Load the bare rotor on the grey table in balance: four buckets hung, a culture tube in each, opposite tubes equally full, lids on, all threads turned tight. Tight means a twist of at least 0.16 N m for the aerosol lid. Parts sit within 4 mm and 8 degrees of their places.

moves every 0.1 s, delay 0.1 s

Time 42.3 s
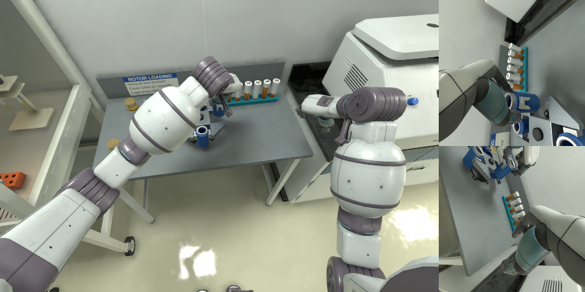C556 R581635368531591529431500572040t522517653i522599654m509554593e585653249 L499637396465588534429499430028t521476653i522411655m509444579e416626294

L501523500
L499527499
L500527499
L500524500
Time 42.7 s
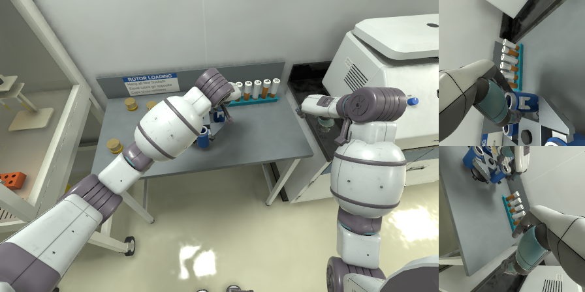C556 R581635367531591529431500572040t522517653i522599654m509554593e585653249 L499648396465588532430498429028t521476653i522411655m509444579e418628291

L500521500
L500518500
L500517500e498502496
L500511500
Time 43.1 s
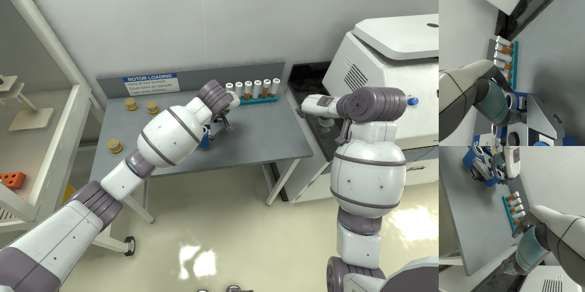C556 R581635367531591529431500572040t522517653i522599654m509554593e585653249 L499657396465588532430498429028t521476653i522411655m509444579e418631288

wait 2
Lt502478495i503522495
L500501500t501490498i501510498
Lt501500500i500500501
Lt500501500i500499500
hold
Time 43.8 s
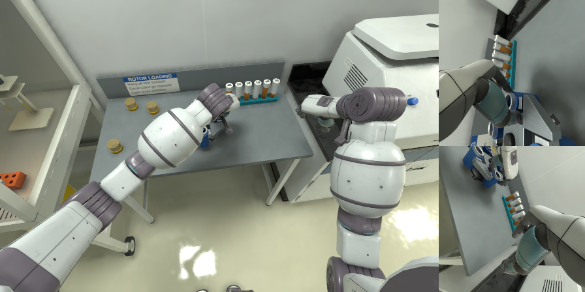C556 R581635368531591529431500572040t522517653i522599654m509554593e585653249 L499659396465588533430498429029t521477653i522410655m509444579e417631287

L500500500i500500499
L500497500t500501500i500499500
L500492500t500505500i499494500m500501502
L501478502500498500500t500505500i499494500m500501507
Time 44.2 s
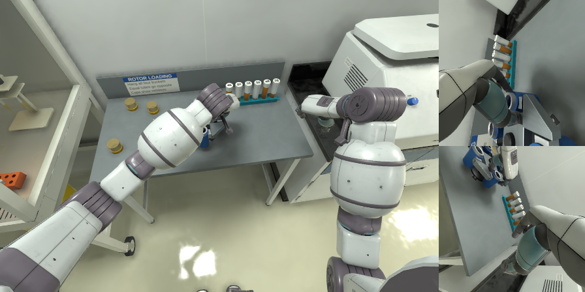C556 R581635368531591529431500572040t522517653i522599654m509554593e585653249 L499659396465588532430498429032t521479653i522408655m509444579e417631287

L502466508500495500500t500497500i500502500m500501514
L508469527500492500500m500500511
L513482546500490500500t501487499i502512499m500500504
L517491557501490500500t500498500i500501500m500500502
